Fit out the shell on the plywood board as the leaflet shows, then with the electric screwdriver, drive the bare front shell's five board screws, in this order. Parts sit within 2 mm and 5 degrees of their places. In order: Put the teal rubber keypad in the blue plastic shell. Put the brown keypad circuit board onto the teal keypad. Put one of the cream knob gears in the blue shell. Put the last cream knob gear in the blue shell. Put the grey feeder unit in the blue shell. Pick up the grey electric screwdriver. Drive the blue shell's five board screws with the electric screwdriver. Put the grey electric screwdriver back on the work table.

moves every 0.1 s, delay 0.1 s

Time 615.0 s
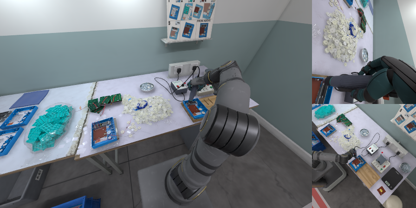C545 R556595377517590541408499539030t513515605i521558606m505558605e536549282 E483545

hold
hold
hold
Ri498489497m500490496
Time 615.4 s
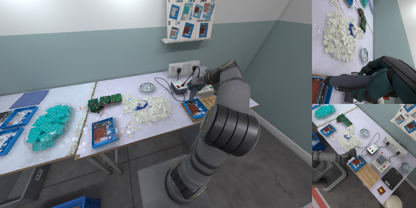C545 R556595377517590541408499539030t513515605i521558606m505558605e536549282 E483545

hold
hold
hold
hold
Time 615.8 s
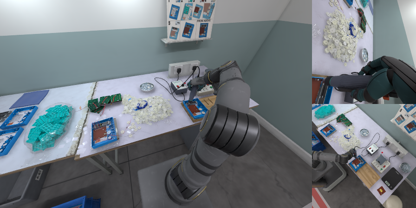C545 R556595377517590541408499539030t513515605i521558605m505558605e536549282 E483545

hold
hold
hold
hold
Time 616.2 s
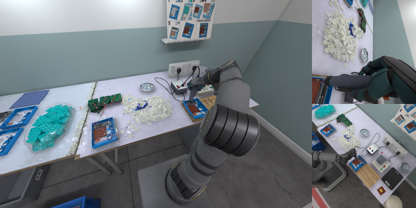C545 R556595377517590541408499539030t513515605i521558605m505558605e536549282 E483545

hold
hold
hold
hold
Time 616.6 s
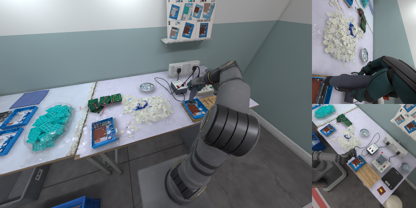C545 R556595377517590541408499539030t513515605i521558605m505558605e536549282 E483545

hold
hold
hold
hold
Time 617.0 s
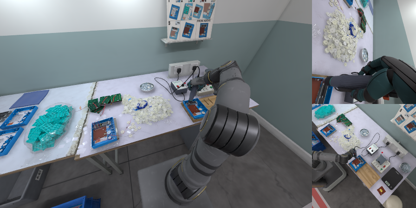C545 R556595377517590541408499539030t513515605i521558605m505558605e536549282 E483545

hold
hold
hold
hold
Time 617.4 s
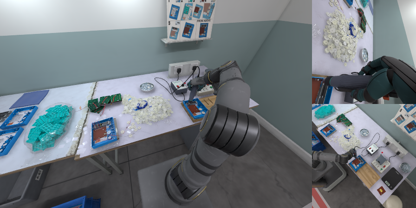C545 R556595377517590541408499539030t513515605i521558605m505558605e536549282 E483545

hold
hold
hold
hold
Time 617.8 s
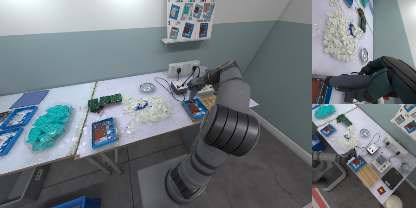C545 R556595377517590541408499539030t513515605i521558605m505558605e536549282 E483545

hold
hold
hold
hold
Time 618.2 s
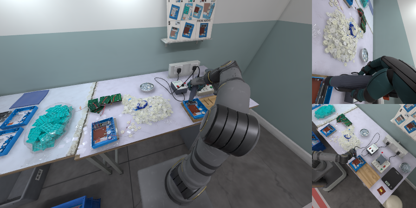C545 R556595377517590541408499539030t513515605i521558605m505558605e536549282 E483545

hold
hold
hold
hold
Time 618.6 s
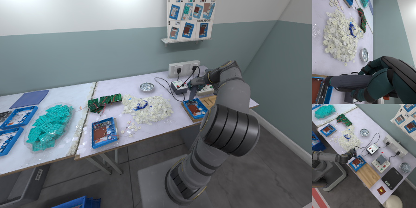C545 R556595377517590541408499539030t513515605i521558605m505558605e536549282 E483545

hold
hold
hold
hold
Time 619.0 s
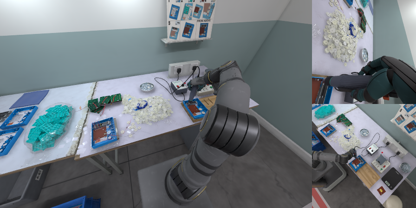C545 R556595377517590541408499539030t513515605i521558605m505558605e536549282 E483545

hold
hold
hold
hold
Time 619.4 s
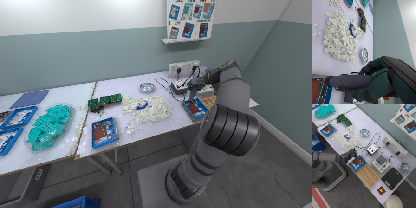C545 R556595377517590541408499539030t513515605i521558605m505558605e536549282 E483545

hold
hold
hold
hold
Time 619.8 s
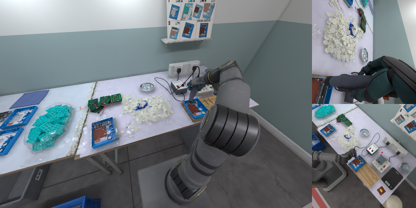C545 R556595377517590541408499539030t513515605i521558605m505558605e536549282 E483545

hold
hold
hold
hold
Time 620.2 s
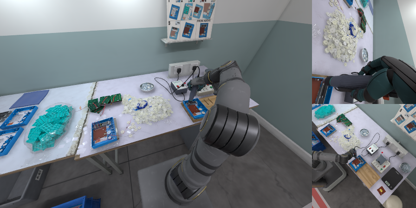C545 R556595377517590541408499539030t513515605i521558605m505558605e536549282 E483545

hold
R501501500
R502502500501500501500t500518496m501491496
R502504500
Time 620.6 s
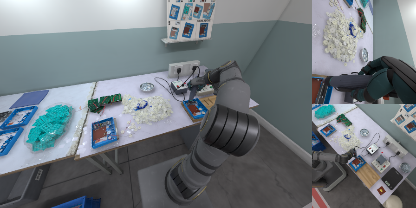C545 R556595377517590541408499539030t513515605i521558605m505558605e536549282 E483545

R502503500501500502500t500517497i498491498m500492497
R501502500t501516497
hold
hold
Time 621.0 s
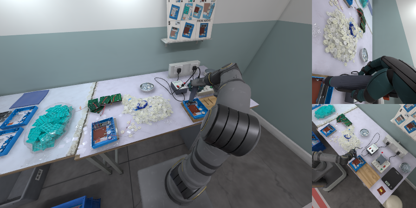C545 R557596377515589542408497539031t512515605i520558606m506558605e537549282 E483545

Rt501516497
hold
hold
hold
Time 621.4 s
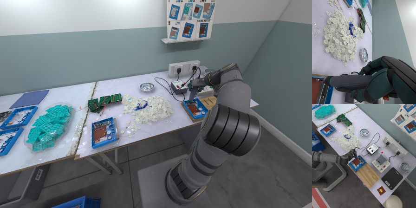C545 R557596377515589542408497539031t513515605i520558606m505558605e537549282 E483545

hold
hold
R500499499
R500500499
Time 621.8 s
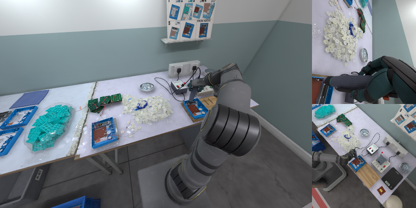C545 R557596377515589542408497539031t513515605i520558606m505558605e537549282 E483545

hold
R500500499
hold
hold
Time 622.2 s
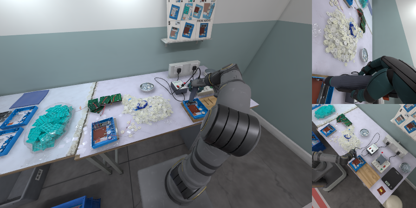C545 R557597377515589542408497539031t513515605i520558606m505558605e536549282 E483545

hold
hold
hold
hold
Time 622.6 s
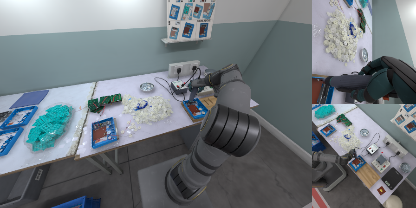C545 R557597376515589542408497539031t513515605i520558606m505558605e536549282 E483545

hold
hold
hold
hold
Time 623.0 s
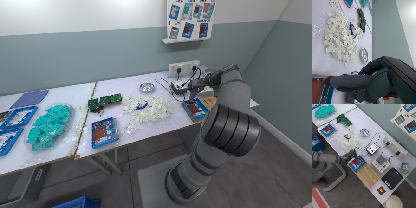C545 R557597376515589542408497539031t513515605i520558606m505558605e536549282 E483545

hold
hold
hold
hold
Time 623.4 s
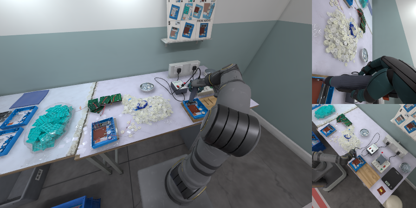C545 R557597377515589542408497539031t513515605i520558606m505558605e536549282 E483545

hold
R500500500
hold
hold
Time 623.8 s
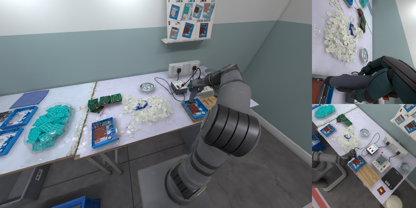C545 R557597376515589542408497539031t513515605i520558606m505558605e536549282 E483545

hold
R499499501
hold
hold
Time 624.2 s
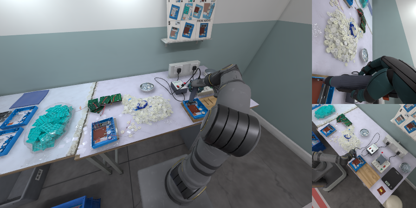C545 R557597376515589542408497539031t513515605i520558606m505558605e536549282 E483545

R500499500
hold
hold
hold
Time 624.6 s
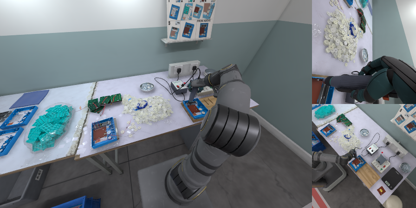C545 R557597377515589542408497539031t513515605i520558606m505558605e536549282 E483545

hold
hold
hold
hold
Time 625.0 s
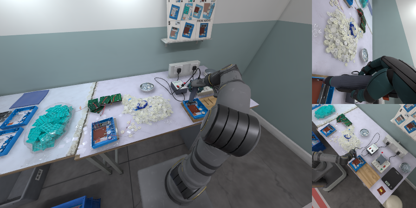C545 R557597377515589542408497539031t513515605i520558606m505558605e536549282 E483545

hold
hold
R500500500
hold
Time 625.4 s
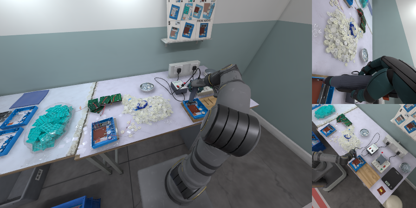C545 R557597377515589542408497539031t513515605i520558606m505558605e536549282 E483545

hold
hold
hold
hold
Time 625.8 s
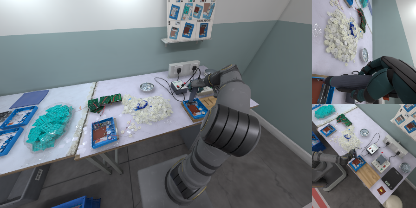C545 R557597377515589542408497539031t513515605i520558606m505558605e536549282 E483545

hold
hold
hold
Rt502515497m500493498
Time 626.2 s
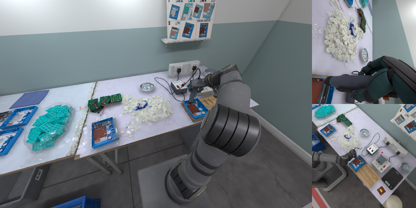C545 R557597377515589542408497539031t513515605i520558606m505558605e536549282 E483545

hold
hold
hold
hold
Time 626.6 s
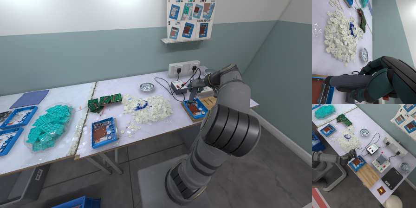C545 R557597377515589542408497539031t513514605i520558606m505558606e536549282 E483545

hold
hold
hold
R501499500
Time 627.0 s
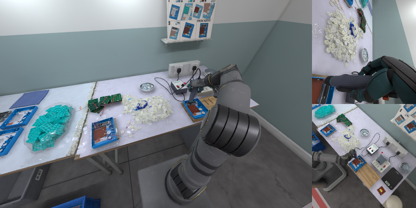C545 R557597377515589542408497539031t513514605i520558606m505558606e536549282 E483545

hold
hold
hold
hold
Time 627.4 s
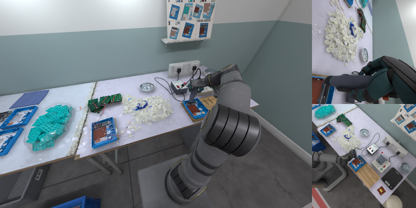C545 R557597377515589542408497539031t514514605i520558606m505558606e536549282 E483545

hold
hold
hold
Rt500516497i498492498
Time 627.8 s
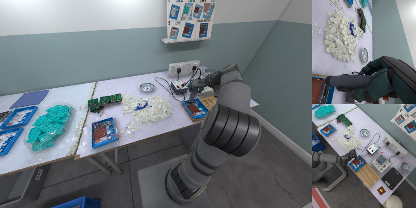C545 R557597377515589542408497539031t514514605i520558606m505558606e536549282 E483545

R500500501
hold
hold
hold
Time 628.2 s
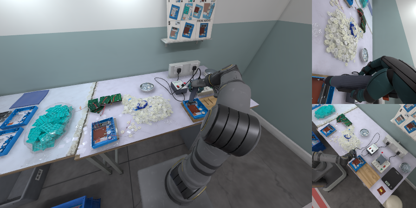C545 R557597377515589542408497539031t513514605i520558606m505558606e537549282 E483545

hold
hold
hold
hold
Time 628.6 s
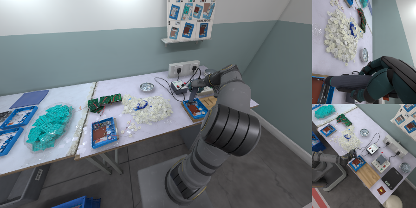C545 R557597377515589542408497539031t513514605i520558606m505558606e537549282 E483545

hold
hold
R499500499
hold
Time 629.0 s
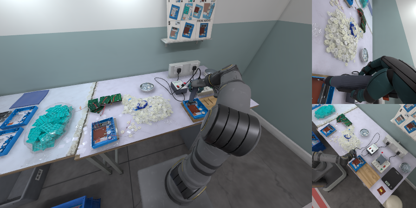C545 R557597377515589542408497539031t513514605i520558606m505558606e537549282 E483545

hold
hold
hold
R500499501
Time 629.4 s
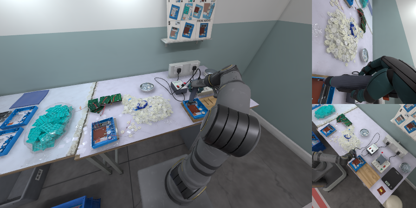C545 R557598376515589542408497539031t513514605i520558606m505558606e536549282 E483545

hold
hold
hold
hold
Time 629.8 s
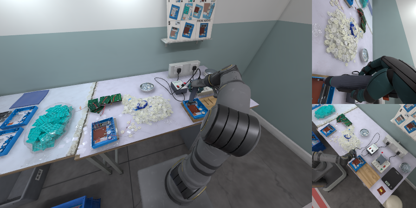C545 R557598377515589542408497539031t513514605i520558606m505558606e536549282 E483545

R500498500
hold
Rt500515497i499492498
R500499500
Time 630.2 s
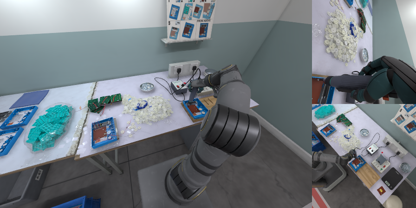C545 R557597377515589542408497539031t513514605i520558606m505559606e536549282 E483545

hold
hold
hold
hold
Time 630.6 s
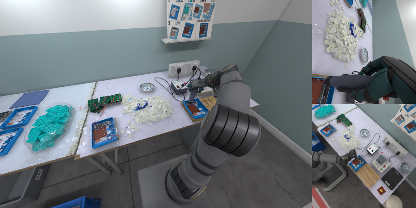C545 R557598376515589542408497539032t513514605i520558606m505558606e536549282 E483545

hold
hold
R500499500
hold
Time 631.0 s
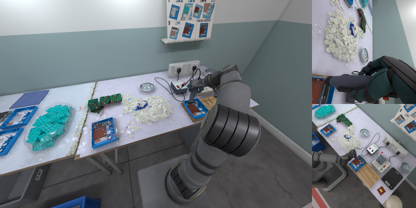C545 R557598376515589542408497539032t513514605i520558606m505558606e536549282 E483545

R500500500
hold
hold
R500499500
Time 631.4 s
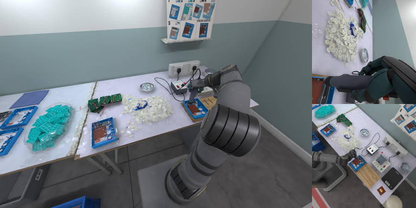C545 R557598376515589542408497539032t512514605i520558606m505558606e536549282 E483545

hold
hold
hold
hold
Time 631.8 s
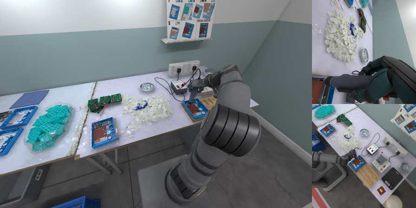C545 R557598376515589542408497539032t512514605i520558606m505558606e536549282 E483545

hold
hold
hold
R499499500
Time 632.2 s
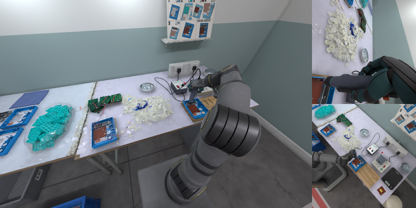C545 R557598376515589542408497539032t512514605i520558606m505558606e536549282 E483545

hold
hold
hold
hold
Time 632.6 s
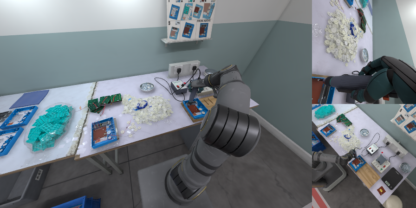C545 R557598376515589542408497539032t512514605i520558606m505558606e536549281 E483545

hold
hold
hold
hold
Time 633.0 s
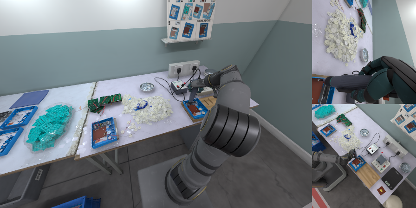C545 R557598376515589542408497539032t512514605i520558606m505558606e536549281 E483545

hold
R500500500
hold
hold
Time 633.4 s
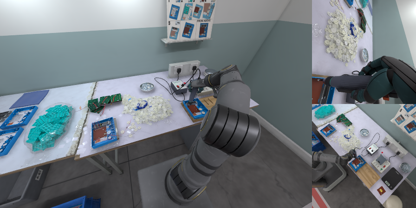C545 R557598376515589542408497539032t512514605i520558606m505558606e536549281 E483545

hold
hold
hold
hold
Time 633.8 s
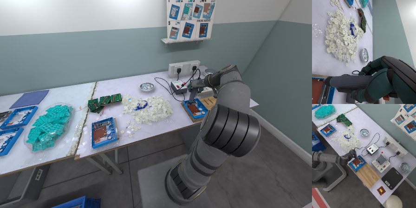C545 R557598376515589542408497539032t512514605i520558605m505558606e536549281 E483545

hold
hold
hold
hold
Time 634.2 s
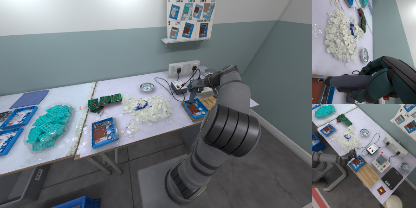C545 R557598376515589542408497539032t512514605i520558605m505558606e536549281 E483545

hold
hold
Rt502516497m500492497
hold
